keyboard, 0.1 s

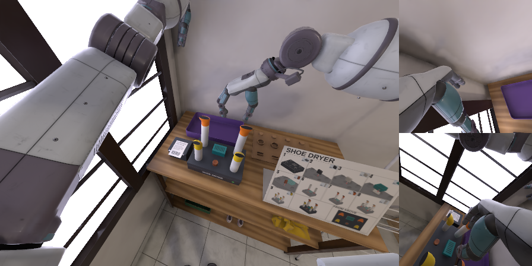R 136 315 406, 2 100 0, -92 2 39, 59, tips 22 18 153, 34 97 155, 9 97 155. L -90 163 789, -21 94 -27, 9 -26 -96, 119, tips 21 14 152, 30 -130 154, 6 -130 154. Base. Camera 713, 0 72 69, 100 0 0

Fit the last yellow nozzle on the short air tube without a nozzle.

esc
